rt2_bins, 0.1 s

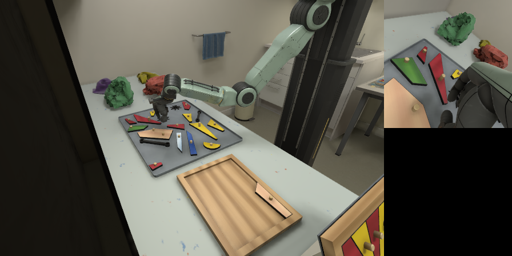R 662 -307 57, 0 -3 -100, 0 -100 3, 9, tips 22 36 129, 23 77 130, 8 53 89, -13 49 80. Base. Camera 977 562 566, -43 -74 -53, -86 51 -2

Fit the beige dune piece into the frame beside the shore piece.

0 128 128 128 128 128 128 234 128 128 128 128 128 128 128 128 128 128 128 128 141 128 129
